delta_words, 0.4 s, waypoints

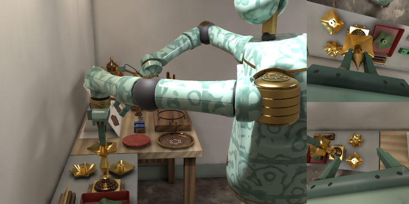R -141 471 1356, -61 77 -19, -30 0 95, 100. L -183 514 1162, 0 100 0, 1 0 -100, 29. Base. Camera 714, -1 31 95, 100 2 0

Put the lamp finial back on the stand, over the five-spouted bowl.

R left 1 down 1 away 1 L left 1 down 2 tipnear 1 cw 53 close 29 B500500500
